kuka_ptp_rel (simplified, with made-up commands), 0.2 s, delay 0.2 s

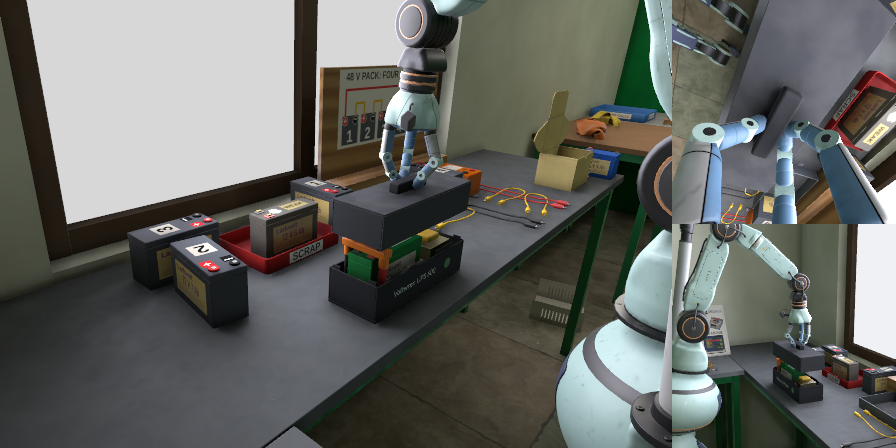R joints 0 6 118 2 44 -6, 396 8 207, 6 2 -100, 99 10 6, 10, tips 0 -30 145, 8 2 147, -1 1 145. Torso joints 247. Base. Camera -140 639 438, 69 -62 -37, -65 -76 4

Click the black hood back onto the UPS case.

PTP_REL {A1 -0.44, A2 2.25, A3 1.71, A4 -0.78, A5 -3.84, A6 1.26}
GRIP(47.0)
